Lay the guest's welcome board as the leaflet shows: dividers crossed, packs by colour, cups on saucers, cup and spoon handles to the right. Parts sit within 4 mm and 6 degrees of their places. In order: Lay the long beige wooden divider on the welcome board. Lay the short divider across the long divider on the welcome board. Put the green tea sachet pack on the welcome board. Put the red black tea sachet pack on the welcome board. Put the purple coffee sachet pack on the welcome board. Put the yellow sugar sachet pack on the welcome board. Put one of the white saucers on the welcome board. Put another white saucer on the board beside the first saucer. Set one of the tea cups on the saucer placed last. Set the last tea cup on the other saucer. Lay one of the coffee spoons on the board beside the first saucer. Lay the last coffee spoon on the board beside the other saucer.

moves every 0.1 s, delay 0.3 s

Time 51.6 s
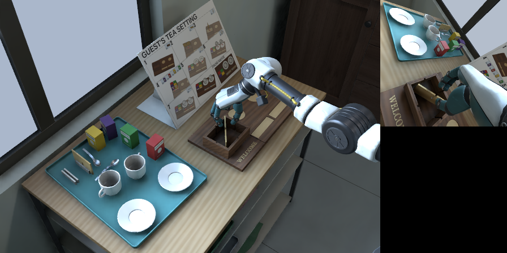C547 R522740480500600500400500500024t515528624i524566626m507566625r490540566l479539560e589681417

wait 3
R501497497e501513499
Re502522499
Re502528499
Re501525500
Re501524501
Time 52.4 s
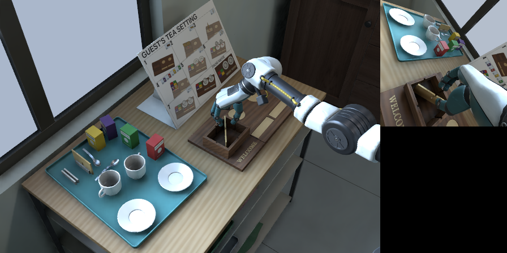C547 R522740480500600500400500500024t515528624i524566626m507566625r490540566l479539560e590685416

R501497497e500522501
Re499522502
Re499521503
Re498521504
Re498519504
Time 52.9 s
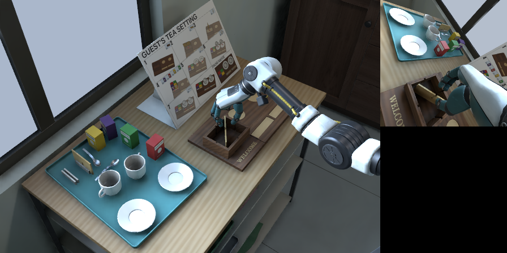C547 R522740480500600500400500500024t515528624i524566626m507566625r490540566l479539560e590698416

Re497518504
Re497516504
Re497515504
Re497513504
Re497511504
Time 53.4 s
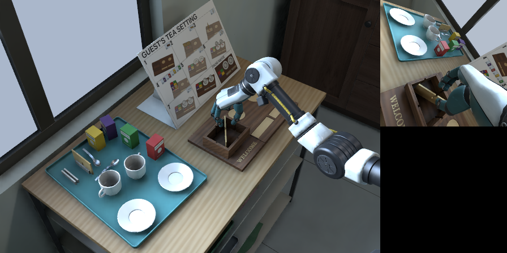C547 R523740480500600500400500500024t515528624i524566626m507566625r490540566l479539560e589707417

R500498499
R500499499e498505503
R501499498
hold
hold
